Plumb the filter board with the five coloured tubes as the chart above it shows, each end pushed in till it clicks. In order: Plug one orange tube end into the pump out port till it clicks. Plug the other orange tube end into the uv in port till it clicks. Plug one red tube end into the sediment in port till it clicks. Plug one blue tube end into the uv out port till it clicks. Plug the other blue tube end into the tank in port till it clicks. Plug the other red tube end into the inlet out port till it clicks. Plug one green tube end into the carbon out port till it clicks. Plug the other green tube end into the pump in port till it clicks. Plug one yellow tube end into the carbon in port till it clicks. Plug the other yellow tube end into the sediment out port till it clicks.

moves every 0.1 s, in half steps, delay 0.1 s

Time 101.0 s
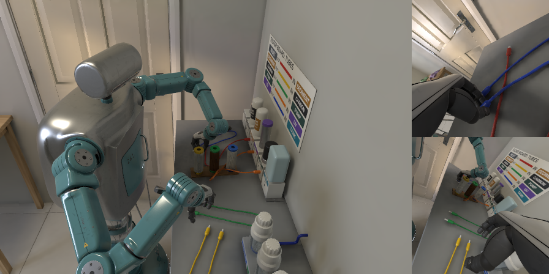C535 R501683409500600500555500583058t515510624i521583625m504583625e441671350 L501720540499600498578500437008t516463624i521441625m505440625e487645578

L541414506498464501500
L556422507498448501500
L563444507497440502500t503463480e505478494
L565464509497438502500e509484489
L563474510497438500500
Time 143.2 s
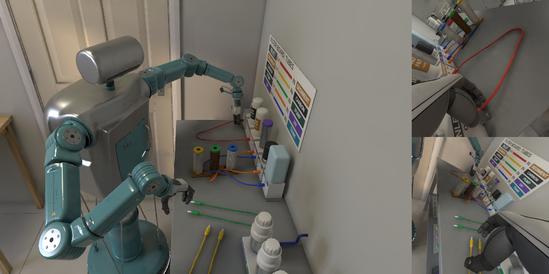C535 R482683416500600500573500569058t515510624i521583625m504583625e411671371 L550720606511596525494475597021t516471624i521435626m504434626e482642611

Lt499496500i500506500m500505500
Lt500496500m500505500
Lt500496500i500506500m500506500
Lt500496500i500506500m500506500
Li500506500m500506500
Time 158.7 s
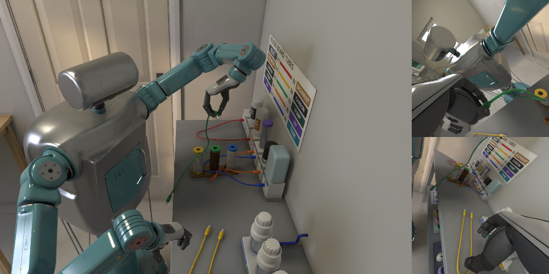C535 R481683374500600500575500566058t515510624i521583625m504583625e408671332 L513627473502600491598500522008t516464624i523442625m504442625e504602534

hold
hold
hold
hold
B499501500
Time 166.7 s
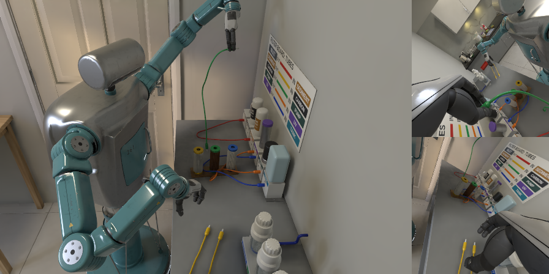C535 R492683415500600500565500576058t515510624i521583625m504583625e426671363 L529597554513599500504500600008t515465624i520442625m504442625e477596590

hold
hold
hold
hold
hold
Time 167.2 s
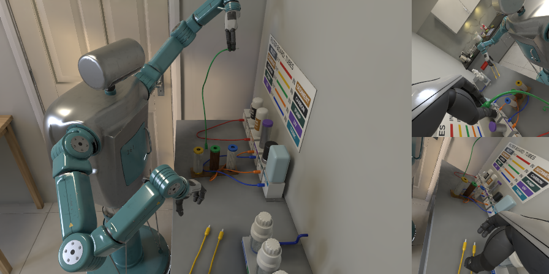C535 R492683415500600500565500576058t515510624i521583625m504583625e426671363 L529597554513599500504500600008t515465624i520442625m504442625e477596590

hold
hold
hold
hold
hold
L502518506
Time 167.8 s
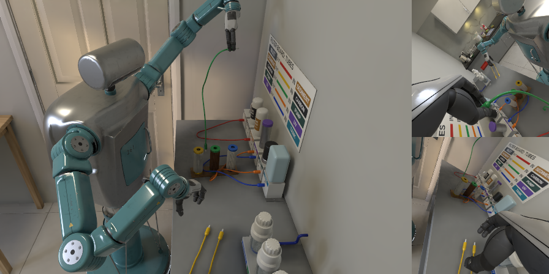C535 R492683415500600500565500576058t515510624i521583625m504583625e426671363 L529597554513599500504500600008t515465624i520442625m504442625e477596590

L504538512500498500500
L506560523498496501500
L507576527498496501500
L509592530500496500500
L510602532500496500500
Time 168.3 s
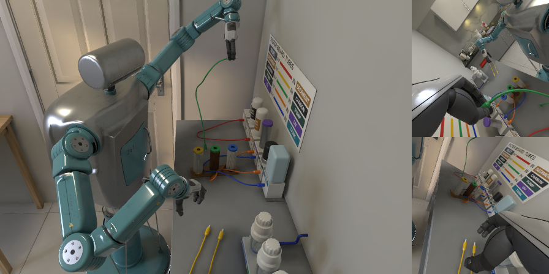C535 R492683415500600500565500576058t515510624i521583625m504583625e426671363 L530611559513599500502500600008t515465624i520442625m504442625e476605597

L510608535500494500500
L510608535
L512608531500496500500
L513610525
L514612520500498503500
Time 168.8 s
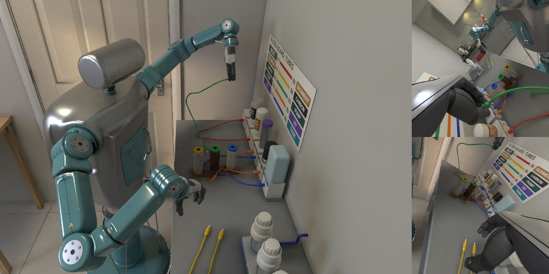C535 R492683415500600500565500576058t515510624i521583625m504583625e426671363 L533639567513599500497500600008t515465624i520442625m504442625e471623608

L513612515500498503500
L514610512500498503500
L512610511
L514612510500498503500
L515612511
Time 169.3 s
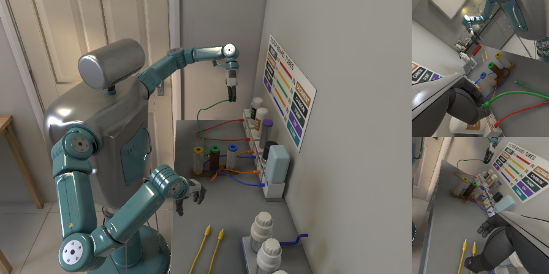C535 R492683415500600500565500576058t515510624i521583625m504583625e426671363 L537669571511599500496500600008t515465624i520442625m504442625e468633611

L515610511500500503500
L515610511500500503500
L517612510
L517610510501498502500
L521604510
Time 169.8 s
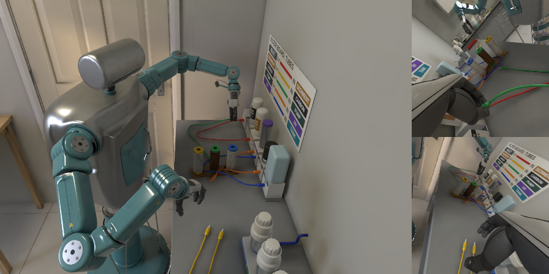C535 R492683415500600500565500576058t515510624i521583625m504583625e426671363 L541701574508600500496500600008t515465624i520442625m504442625e472638609

L527594508
L539572507500500500500
L548546506e555526459
L546522502e545524463
L533510501
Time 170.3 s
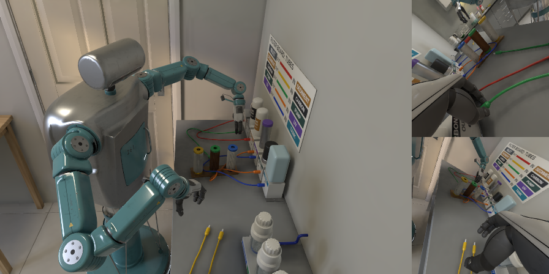C535 R492683415500600500565500576058t515510624i521583625m504583625e426671363 L550717575507600500495500600008t515465624i520442625m504442625e483642602

L519500499
L509498499
hold
hold
L508500501500498500500
L514498502500496500500
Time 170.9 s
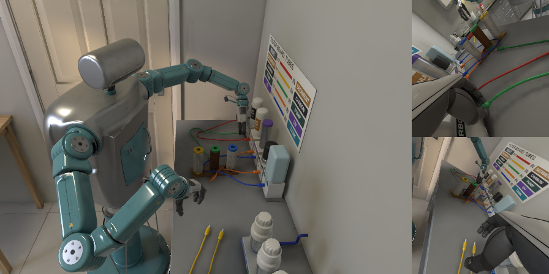C535 R492683415500600500565500576058t515510624i521583625m504583625e426671363 L554718575507600500495500600008t515465624i520442625m504442625e487644598

L516498501
L514500502
L513500501
L513498501500500497500
L511496502
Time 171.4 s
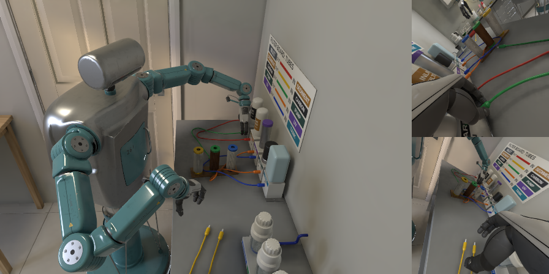C535 R492683415500600500565500576058t515510624i521583625m504583625e426671363 L557718576507600500494500600008t516465624i520442625m504442625e490645595

hold
hold
L511498502501498494500i499524488m500516491
L514496502500498490500
L515496504500500490500
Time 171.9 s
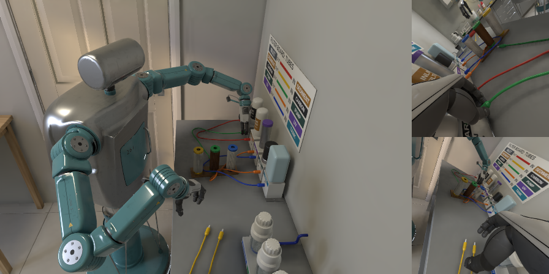C535 R492683415500600500565500576058t515510624i521583625m504583625e426671363 L557718576508600501494500600008t516465624i521442625m503442625e490645595

L514496502500500490500m504512493
hold
L512496504
hold
hold
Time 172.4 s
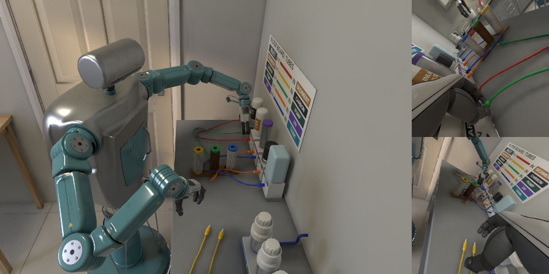C535 R492683415500600500565500576058t515510624i521583625m504583625e426671363 L559717576513599500494500600007t518464624i522442625m504443624e490645596

L504500502t499473488i498518492m501510495
L500502503500498500500t499490497i499506498m500504499
L500502503t500501500i501500500m500499500
L498502501t500501500i501499500m500499500
L488504501t500501500i501498500m500498500
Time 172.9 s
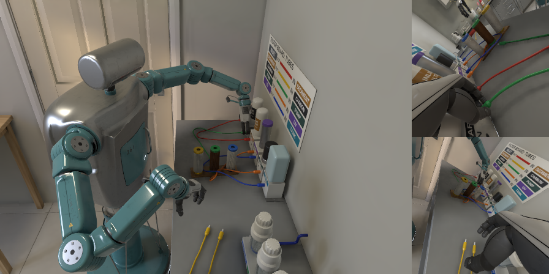C535 R492683415500600500565500576058t515510624i521583625m504583625e426671363 L559717576513599500494500600010t518466624i521441625m504443624e489645596

L477506499t500501500i500498500m500498500
L472508498t500505499i500495500m500495500
L473508497t499505499m500494500
L484506499t498503500i499498500m500495501
Lm500498501
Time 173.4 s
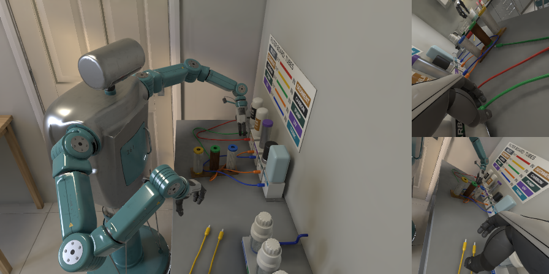C535 R492683415500600500565500576058t515510624i521583625m504583625e426671363 L554719575513599501494500600020t518471624i522436625m504437624e484644601

L500500500m500500501
Lt499498500i500502500m500502500
Lt499495500i500504500m500505500
Li500504500m500505500
Lt500496500i500504500m500505500
Lt500496500i500504500m500505500
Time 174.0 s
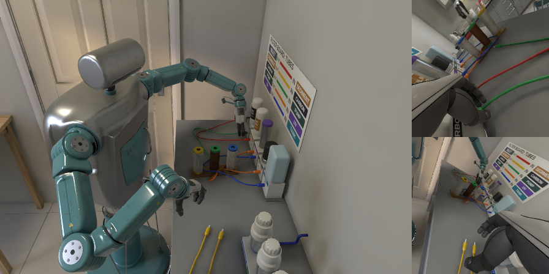C535 R492683415500600500565500576058t515510624i521583625m504583625e426671363 L553719576513599501494500600014t515468624i521439625m504439625e484644601

Li500504500m500505500
Lt500496500i500505500m500500499
Lt500496500i500505500m500499499
Lt500495500i500505500
Lt500494500i500506500
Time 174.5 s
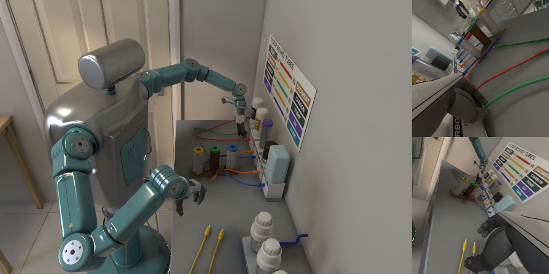C535 R492683415500600500565500576058t515510624i521583625m504583625e426671363 L553719576513599501494500600007t515464625i521445626m504440625e484644601

Lt500493499i500506499
Lt500491499i500507498
Lt500486496i499509497m500503499
Lt501480493i498513495m501506498
Lt501477491i498516494m501507498
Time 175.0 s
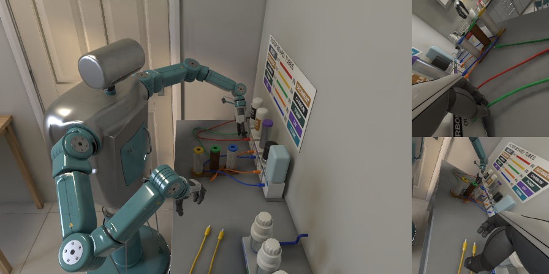C535 R492683415500600500565500576058t515510624i521583625m504583625e426671363 L553719576513599501494500600005t516464626i521447626m504441625e484644601

L504498499t501480493i499513495m500505499
L512496499i499513495
L517494500t501476492i498514495m500505498
L523492501t501472489i498516493m501506497
L530490501t502470488i498518492m501507497
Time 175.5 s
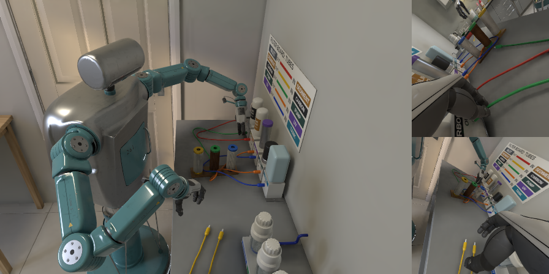C535 R492683415500600500565500576058t515510624i521583625m504583625e426671363 L554718576511599501494500600004t515464626i520448626m504443625e485644600

L533490499t503468486i499521491m500509496
L535492498t503465484i497523489m500510495
L526496499t503463482i496524488
hold
L524494500m500510495
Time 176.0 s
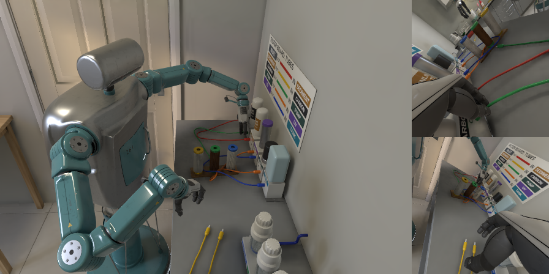C535 R491683415500600500565500576058t515510624i521583625m504583625e426671363 L556718576510599501494500600003t517463626i523448626m504443625e488645597

hold
hold
L506500501i495524489
L490504500t501474488i496515493m501505497
L490504500t499494496i498497499m501496500
L494500502t499509498i500483500m500489501
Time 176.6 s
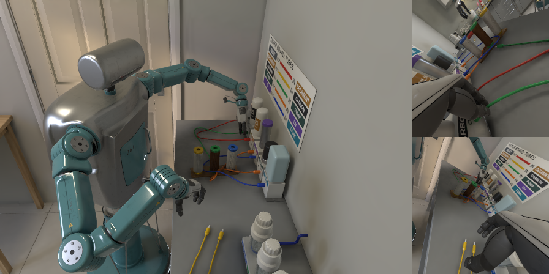C535 R492683415500600500565500576058t515510624i521583625m504583625e426671363 L554718575513599501494500600004t515464625i520447626m504443624e485644600

L488476501t500511499i501484499m500488501
L472448495500502500500t500512500m500492501
L439434486500508500500t500506500i500496499m500497500
L413436470500518500500t500501500i501500500
L417454448500536503500i500501500
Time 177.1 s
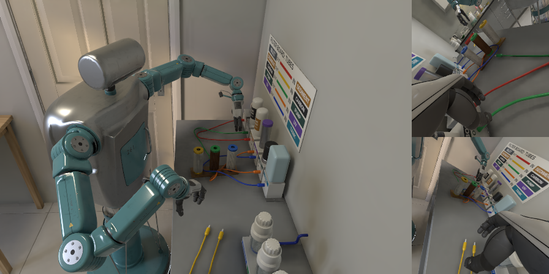C535 R492683415500600500565500576058t515510624i521583625m504583625e426671363 L543706573513599500500500600029t515475624i521431625m504432625e473640609

L436472425499554506500
L451486412500564507500
L455490412502566506500
L456498413502564506500e557490463
L456506413502564506500
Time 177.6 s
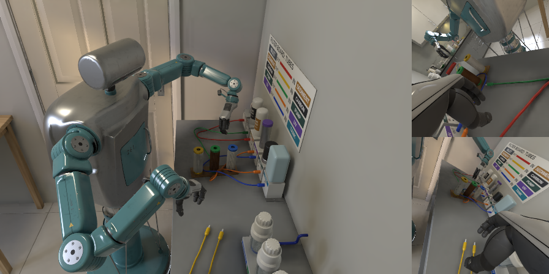C535 R492683415500600500565500576058t515510624i521583625m504583625e426671363 L530702554509600496546500589028t515474624i521432625m504432625e477639606

L458516412503564505500
L459524414503562505500
L461528420502558503500
L464526428502552503500
L472520442502542503500e541502447
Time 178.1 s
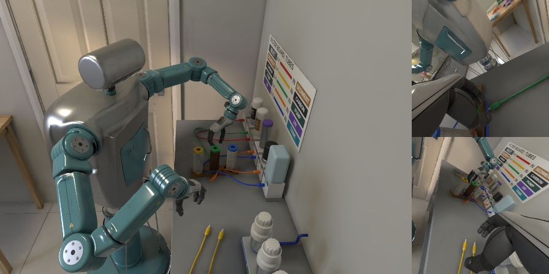C535 R492683415500600500565500576058t515510624i521583625m504583625e426671363 L519707532502600496586500552028t515474624i521432625m504432625e492639593

L481514459501530502500
L491508480500516500500
L495504493
L499500498
hold
hold
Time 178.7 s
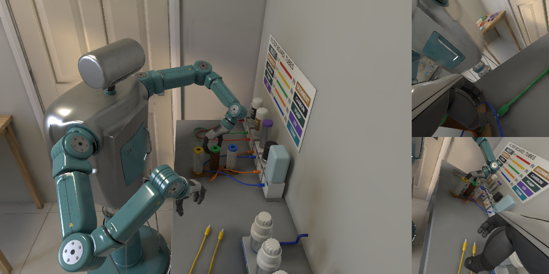C535 R492683415500600500565500576058t515510624i521583625m504583625e426671363 L515710525501600497594500535028t515474624i521432625m504432625e499640584

L495524511503500500500
L493548522503502500500
L492562523503502500500
L494562516503502500500
L496552508e504516492
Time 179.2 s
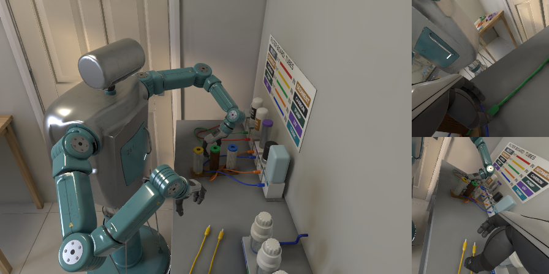C535 R492683415500600500565500576058t515510624i521583625m504583625e426671363 L513719528500600499594500534028t515474624i521432625m504432625e498643585

L498538504
L501520502
hold
hold
Lt500498500i500502500m500502500
Lt500496500i500504500m500504500
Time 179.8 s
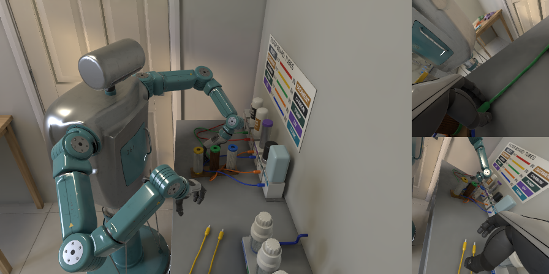C535 R492683415500600500565500576058t515510624i521583625m504583625e426671363 L513726529500600499594500534027t515474624i521432625m504432625e499647583

Lt500496500m500504500
Lt500496500i500504500m500504500
Lt500497500i500504500m500504500
Lt500497500i500504500m500504500
Lt500497500i500504500m500504500
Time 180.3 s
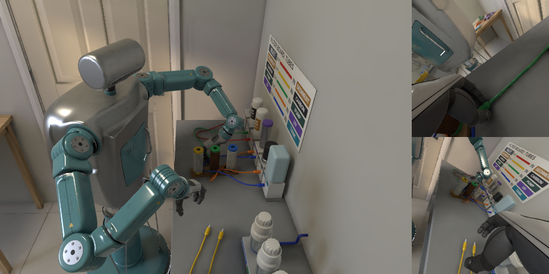C535 R492683415500600500565500576058t515510624i521583625m504583625e426671363 L513726529500600499594500534016t515469624i521438625m504438625e499646583

Lt500496500i500504500m500504500
Lt500501500i500499500m500505500
Lt500493498i500504498m500502499
Lt502477491i499514494m500505496
Lt504464482i499522490m501510494
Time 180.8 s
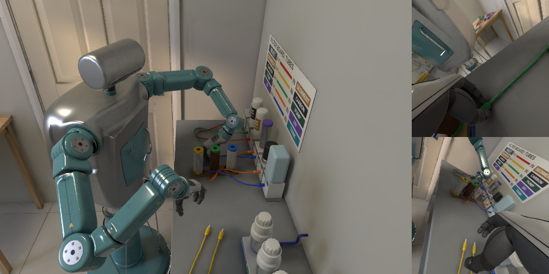C535 R492683415500600500565500576058t515510624i521583625m504583625e426671363 L513726529500600499594500534010t515466624i521441625m504441625e499646583

Lt505463481i499524489m501512494
hold
Li503525488
hold
hold
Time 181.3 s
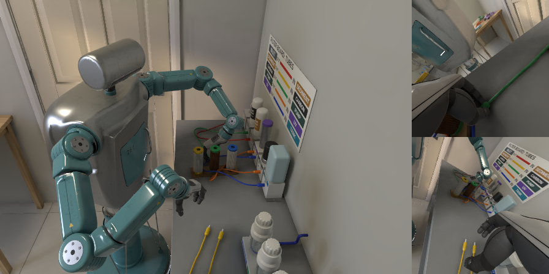C535 R492683415500600500565500576058t515510624i521583625m504583625e426671363 L513726529500600499594500534008t515464623i519441625m505442624e499646583

L495498513
L489492527
L494474533497498500500
L503454529496494498500
L515434519493492497500
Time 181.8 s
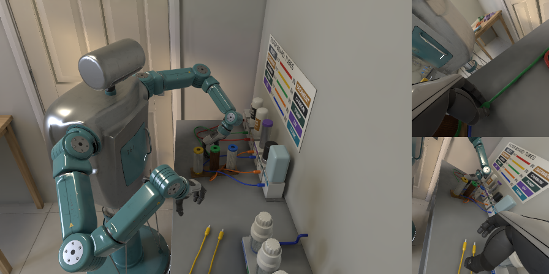C535 R492683415500600500565500576058t515510624i521583625m504583625e426671363 L512722534501600498594500534008t515464623i520441625m505442624e496645587

L524422510492488499500e483468521
L538418502490480497500
L550426499492470496500
L565446491495458496500
L578464487496448498500
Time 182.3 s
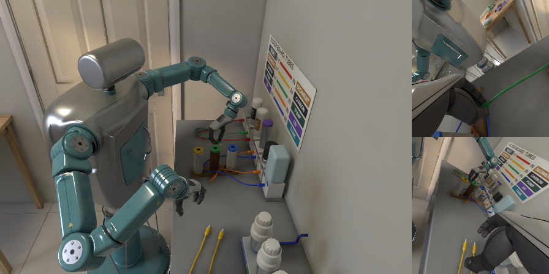C535 R492683415500600500565500576058t515510624i521583625m504583625e426671363 L524702535506599492583500555008t515464623i520441625m505442624e492638594

L585476482496444498500
L584480480497442495500e511492488
L583482479498440494500e512492486
L581486473499440496500e513494484
L570498454498444497500e520494473
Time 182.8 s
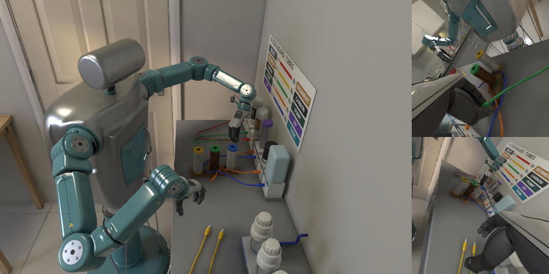C535 R492683415500600500565500576058t515510624i521583625m504583625e426671363 L546697530512599494544500590008t515464623i520441625m505442624e495637589

L555512435499450498500
L538530425500460497500
L525546424500466500500
L515558441500472503500
L507566458501478504500
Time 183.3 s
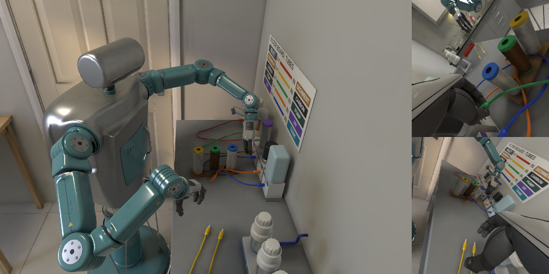C535 R492683415500600500565500576058t515510624i521583625m504583625e426671363 L555705513513599498510500600008t515464623i520442625m505442624e501639580

L504562475501482504500e513520476
L503554483500484503500e510516483
L505538489500488503500
L506526491500490500500
L505514494500492500500
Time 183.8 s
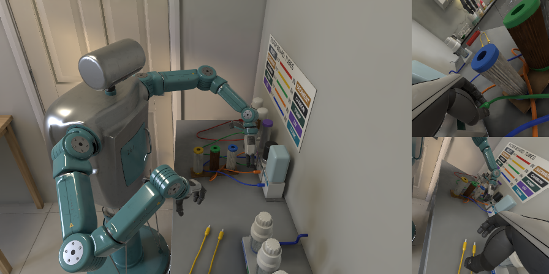C535 R492683415500600500565500576058t515510624i521583625m504583625e426671363 L557717508510599500497500600008t514465623i520442625m505442624e504643575

hold
L502502499
hold
hold
hold
L506500501
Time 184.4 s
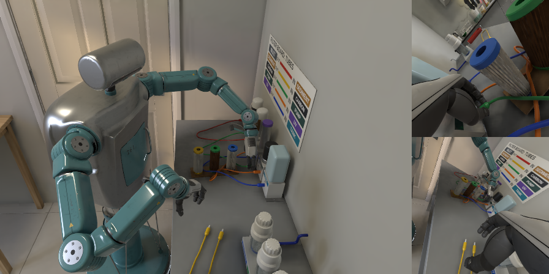C535 R492683415500600500565500576058t515510624i521583625m504583625e426671363 L557718508510600500495500600008t514465623i520442624m505441625e504643575

L512500504500498500500
L514500502
L513500501
L513498501500500497500
L511496502
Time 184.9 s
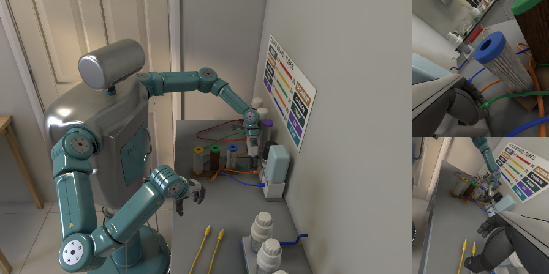C535 R492683415500600500565500576058t515510624i521583625m504583625e426671363 L560718508510600500494500600008t514465623i520442624m505441625e505644573

L508496501
hold
hold
L510496500500498497500
L514494502499498496500
L517494503500498493500
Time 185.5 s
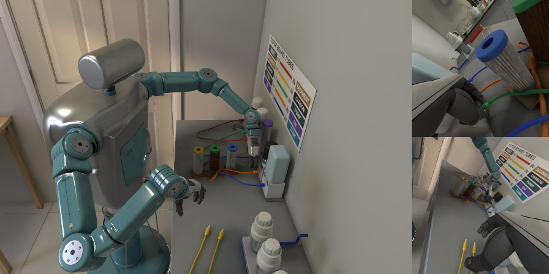C535 R492683415500600500565500576058t515510624i521583625m504583625e426671363 L561718508510599501494500600008t515465623i520442625m505442625e505645573

L518496505
hold
hold
hold
L504500502t503473488i500518492m500509496
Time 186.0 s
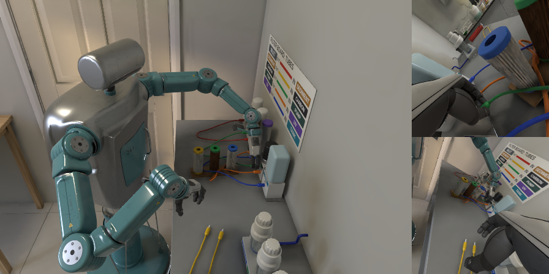C535 R492683415500600500565500576058t515510624i521583625m504583625e426671363 L562718508512599501494500600008t516465623i520442625m505442624e505645572

L500502500t501490497i500506498m500503499
L497502500t500501500i499500500m500499500
L497502500500500500500t500501500i499499500
L490504500t500501500i499498500m500498500
L479506498t500501500i500497500m500497500
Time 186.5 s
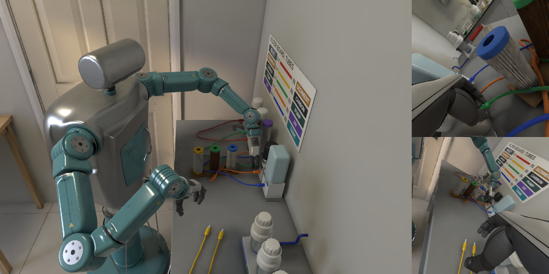C535 R492683415500600500565500576058t515510624i521583625m504583625e426671363 L561718508513599501494500600013t515468624i520440625m505440625e505644573

L474508498t501502499i500496500m500496500
L476506497t501502499i500498500m500498500
L484504499
Lt500502500m500499500
Li500499500
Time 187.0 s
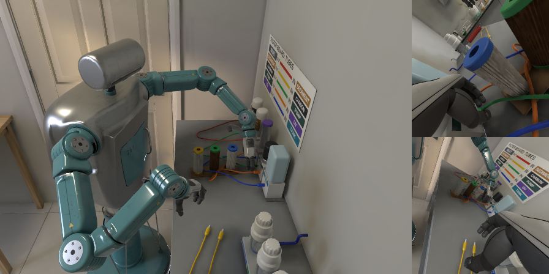C535 R492683415500600500565500576058t515510624i521583625m504583625e426671363 L557719508513599501494500600018t516470623i520437625m505437625e503644576

Lt499500501i501501501m499501501
L499500498t499498501i501503501m499503501
Lt499497500i501504500m499504500
Lt500496501i500506500m500505500
Lt500496500i500506500m500505500
Lt500496500i500506500m500505500
